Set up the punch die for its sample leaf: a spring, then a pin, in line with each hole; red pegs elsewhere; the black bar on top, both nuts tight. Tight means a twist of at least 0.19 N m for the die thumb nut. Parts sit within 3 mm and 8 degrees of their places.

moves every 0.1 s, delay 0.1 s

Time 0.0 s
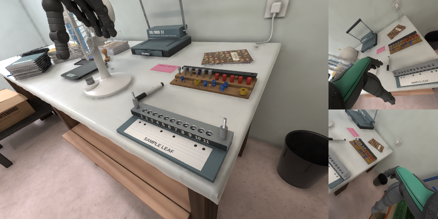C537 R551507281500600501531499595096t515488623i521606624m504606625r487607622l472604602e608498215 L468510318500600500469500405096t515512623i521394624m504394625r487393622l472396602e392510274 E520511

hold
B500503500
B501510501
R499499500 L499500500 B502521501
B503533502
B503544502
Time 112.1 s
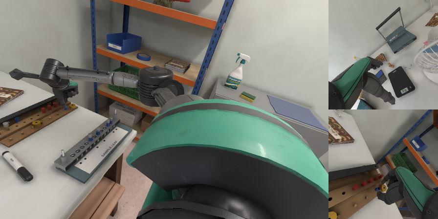C533 R414607390499600506472494596014t515527624i516568625m506544574r490540566l479539559e505548347 L383523203500600500595500468096t515512623i521394624m504394625r487393622l472396602e426533135 E428530

R501512500
R501507500t500504500i500496500
Rt500504500i500496500
Rt500504500i500496500
R500499500t499504500i500495500
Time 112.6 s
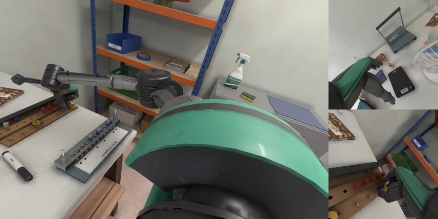C533 R414611390499600506472494596004t516534624i516562625m506544574r490540566l479539559e505549347 L383523203500600500595500468096t515512623i521394624m504394625r487393622l472396602e426533135 E428530

R500498500500499500500t499504500i500495500
R500489499500498500500t499504500i500495500e504493502
R502480497500495500500t501503499i501497499m500500499e510489504
R508476489500489500500t501508497i501493497m500500497r500500497l500501498
R515479480500484500500i501492497l500500497
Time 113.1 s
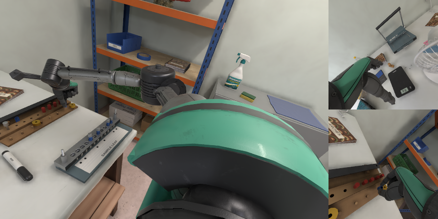C533 R415604388498600506465494593000t515536624i516559626m506544573r490540565l479539559e510545348 L383523203500600500595500468096t515512623i521394624m504394625r487393622l472396602e426533135 E428530

R520485473500481500500t501510497i501491497m500500497r500500497l501500497
R521489471499480500500m500500497r500500497l501500498
R521494469499480500500m500500497r500500497l501501498
R521496469499480500500m500500497r500500497l500500498
R522498469499480500500
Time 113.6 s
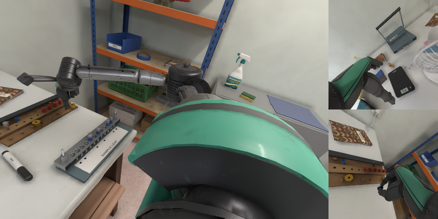C533 R425599373496600506436493577000t515536624i516558625m506544569r490540560l479540554e529542350 L383523203500600500595500468096t515512623i521394624m504394625r487393622l472396602e426533135 E428530

R522498469499480500500t501509497m500500497r500501497l500500498
R522499469499480500500
R522499469499480500500m500500497l500501498
R522500469499480500500m500500497r499501498
R521500469499480499500
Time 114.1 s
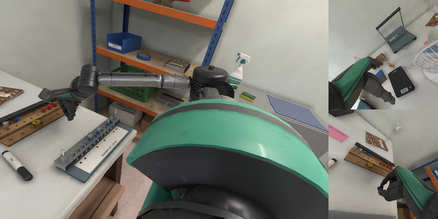C533 R436598358494600504414493551000t515536624i516558625m506544565r490541557l479540552e545539348 L383523203500600500595500468096t515512623i521394624m504394625r487393622l472396602e426533135 E428530

R521500470499480499500
R521499470499481500500m500501499r500502499l500501499
R522499469499481500500
R522499469499480500500
R521501469499480500500e520495490
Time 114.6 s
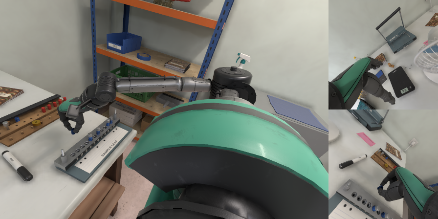C533 R446598343494600502402494519000t515536624i516558625m506545563r490543556l478541551e557535343 L383523203500600500595500468096t515512623i521394624m504394625r487393622l472396602e426533135 E428530

R520503471499481500500e519499490
R515507479499486500500e512499493
R509511488499491499500
R503509495
R500505498
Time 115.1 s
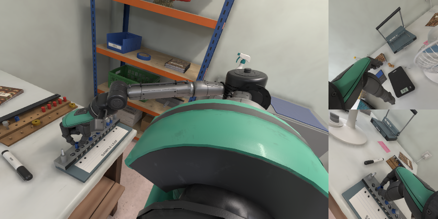C533 R453602333494600500400494498000t515536624i516558625m506545563r490543556l478541551e562534340 L383523203500600500595500468096t515512623i521394624m504394625r487393622l472396602e426533135 E428530

R500502500
hold
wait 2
R500501500
R500502501
R500504501
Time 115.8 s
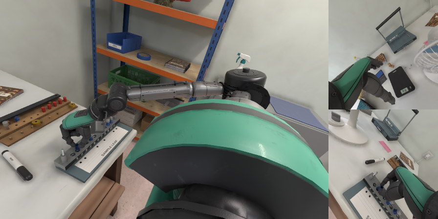C533 R453602333494600500400494498000t515536624i516558625m506545563r490543556l478541551e562534340 L383523203500600500595500468096t515512623i521394624m504394625r487393622l472396602e426533135 E428530

R500505501
R501505500
R501504500
R500503500
hold
